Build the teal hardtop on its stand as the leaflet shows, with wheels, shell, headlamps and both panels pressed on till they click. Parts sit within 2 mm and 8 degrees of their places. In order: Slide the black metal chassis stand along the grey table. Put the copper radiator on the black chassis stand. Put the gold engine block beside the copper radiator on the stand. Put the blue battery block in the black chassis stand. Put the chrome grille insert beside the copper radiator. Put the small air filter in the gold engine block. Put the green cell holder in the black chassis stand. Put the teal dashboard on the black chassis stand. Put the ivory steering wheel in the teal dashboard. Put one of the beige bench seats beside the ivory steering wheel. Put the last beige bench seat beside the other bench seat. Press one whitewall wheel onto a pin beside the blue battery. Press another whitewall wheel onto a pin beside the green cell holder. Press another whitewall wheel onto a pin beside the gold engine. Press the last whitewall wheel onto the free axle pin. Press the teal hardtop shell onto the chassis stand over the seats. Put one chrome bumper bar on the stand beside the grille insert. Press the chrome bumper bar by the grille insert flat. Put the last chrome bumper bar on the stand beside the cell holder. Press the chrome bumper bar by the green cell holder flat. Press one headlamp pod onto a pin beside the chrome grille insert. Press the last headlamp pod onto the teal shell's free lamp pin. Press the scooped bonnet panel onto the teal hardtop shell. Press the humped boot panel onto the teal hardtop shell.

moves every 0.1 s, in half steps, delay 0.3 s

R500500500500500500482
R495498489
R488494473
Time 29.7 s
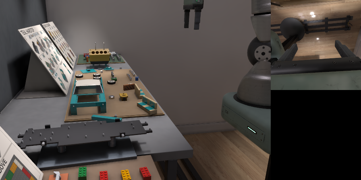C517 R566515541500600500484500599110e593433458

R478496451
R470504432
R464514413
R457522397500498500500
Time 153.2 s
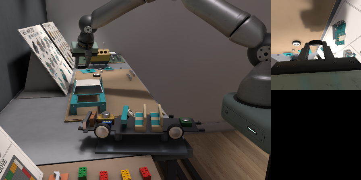C517 R442556526478588541407494464037e538471483

R552480370460524474500
R552480370462524473500
R552478370464522472500
R550478371463522470500
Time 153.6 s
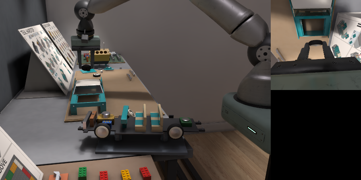C517 R453551498498599515402501481037e540466480

R550478371464524468500
R550480371466524467500
R552480370468522466500
R552480370469520464500e489510496
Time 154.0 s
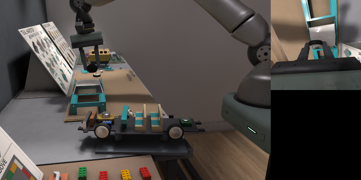C517 R464546469518597487402518495037e540465476

R548494372471520463500
R544514376472520462500
R537540385473518464500
R527566403476516465500
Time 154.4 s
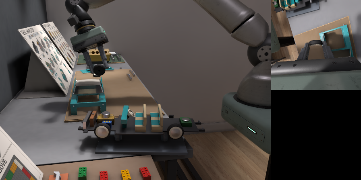C517 R475542441537584461409542504037e538466475

R518576427480512469500
R509574450487508480500
R503562468493506490500
R501548478498502495500
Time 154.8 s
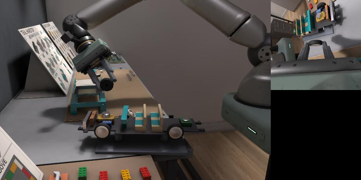C517 R482554416552560440426567503037e529478475

R501532487
R500514496
hold
R500500500
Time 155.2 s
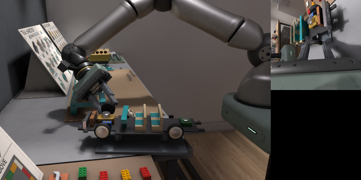C517 R483565411554555437430571502037e524486474

hold
R499500498
R500500491
R501500487
R499498487
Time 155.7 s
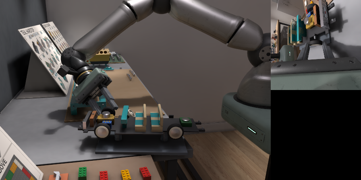C517 R483565410554556437430571502037e524486474

R499500492
R500500491
R501500488
R498500481
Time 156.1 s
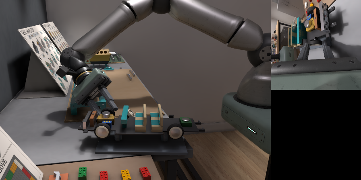C517 R483565408554556437430571502037e523486473

R498500481
R499500483
R502500490
R502500495
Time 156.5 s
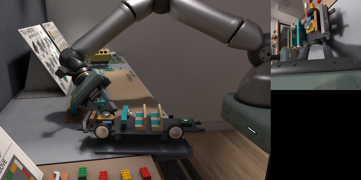C517 R482565406554556437430571502037e523486471

R503500497
hold
hold
R500500500500500500500
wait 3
R500500500500500500511
